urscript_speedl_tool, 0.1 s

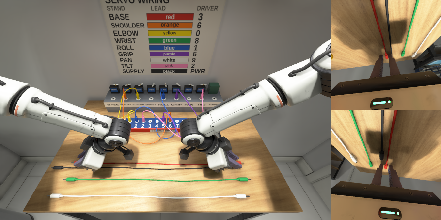R 254 489 215, 71 70 -1, 1 0 100, 21. L -311 489 221, -71 70 2, -2 0 -100, 19. Base. Head 0 46. Camera 1306, 0 72 70, 100 0 0

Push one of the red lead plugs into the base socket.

speedl(in_tool([-0.001, 0.000, 0.000, 0.00, 0.05, 0.01]), a=5) # right
rq_move(255) # right
speedl(in_tool([0.000, 0.000, 0.000, 0.00, 0.00, 0.00]), a=5) # left
rq_move(255) # left
set_base([0.000, 0.000, 0.00])
set_head([0.00, 0.00])
